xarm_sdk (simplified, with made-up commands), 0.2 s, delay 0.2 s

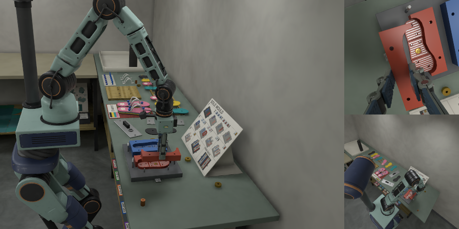R 417 -127 863, 3 9 -100, 8 99 10, 29. Base. Camera 96 -1235 1559, 28 87 -41, 96 -27 8
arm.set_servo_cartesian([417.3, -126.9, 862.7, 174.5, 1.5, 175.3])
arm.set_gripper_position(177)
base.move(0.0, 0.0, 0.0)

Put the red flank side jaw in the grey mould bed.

arm.set_servo_cartesian([402.5, -107.0, 832.9, 173.9, 1.3, 178.8])
arm.set_gripper_position(107)
base.move(0.0, 0.2, 0.0)
